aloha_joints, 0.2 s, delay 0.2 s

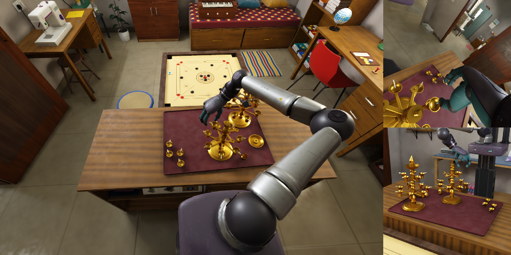R joints 55 79 79 86 144 -75 92, 509 3 1063, -2 7 -100, -30 95 7, 41, tips 15 19 124, 24 75 125, 6 75 125, -10 40 66, -22 39 59. Torso joints 841. Base. Head -6 54. Camera 15 145 1717, 58 -6 -81, -10 -100 0
[0.958, 1.382, 1.381, 1.499, 2.508, -1.310, 1.601, 0.43, 0.015, 0.019, 0.124, 0.024, 0.075, 0.125, 0.006, 0.075, 0.125, -0.010, 0.040, 0.066, -0.022, 0.039, 0.059, 0.841, 0.000, 0.000, 0.000, -0.099, 0.951]

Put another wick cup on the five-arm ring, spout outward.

[0.954, 1.316, 1.314, 1.858, 2.425, -0.822, 2.014, 0.43, 0.015, 0.018, 0.124, 0.024, 0.076, 0.125, 0.006, 0.075, 0.125, -0.010, 0.040, 0.065, -0.022, 0.039, 0.059, 0.842, 0.000, 0.000, 0.000, -0.099, 0.950]
